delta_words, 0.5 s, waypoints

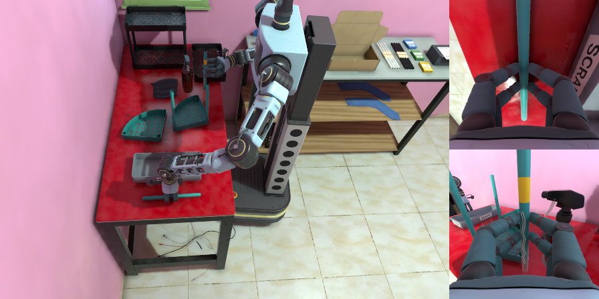R -29 1089 1333, -82 0 -57, -57 0 82, 8, tips 18 -11 130, 19 13 130, -19 13 130, -19 -11 130. L -150 1251 698, 0 100 0, -10 0 100, 7, tips 19 11 129, 19 -13 130, -19 -12 130, -19 12 130. Base. Camera 1266, 5 79 61, 100 -6 0

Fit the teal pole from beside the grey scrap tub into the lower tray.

R down 1 near 1 close 8t500528482i501458466m501459468r501540467 L up 21 tipaway 1 close 7t500473482i500541467m500541466r500458467 B500499500
